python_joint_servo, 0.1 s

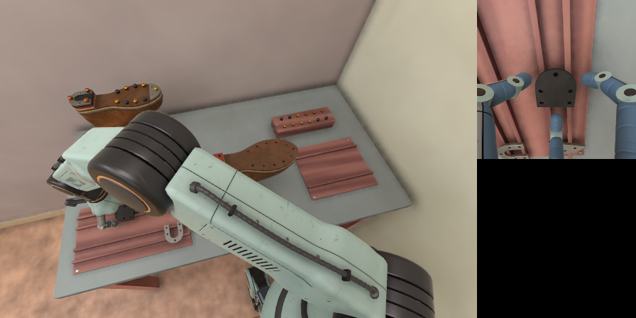R joints -52 58 72 -9 46 93, 348 498 31, 0 0 -100, 82 -57 0, 70, tips 0 -43 146, 38 22 147, -38 21 147. Torso joints 270. Base. Head -14 60. Camera 38 194 747, 49 -12 -86, -24 -97 0
arm.servo_j([-0.916, 1.007, 1.253, -0.157, 0.802, 1.626])
arm.gripper.move(0.070)
arm.move_thumb(0.000, -0.043, 0.146)
arm.move_index(0.038, 0.022, 0.147)
arm.move_middle(-0.038, 0.021, 0.147)
torso.move(0.270)
base.move(0.000, 0.000, 0.000)
head.move(-0.246, 1.044)

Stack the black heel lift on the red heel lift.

arm.servo_j([-0.914, 1.023, 1.248, -0.159, 0.787, 1.627])
arm.gripper.move(0.071)
arm.move_middle(-0.038, 0.022, 0.147)
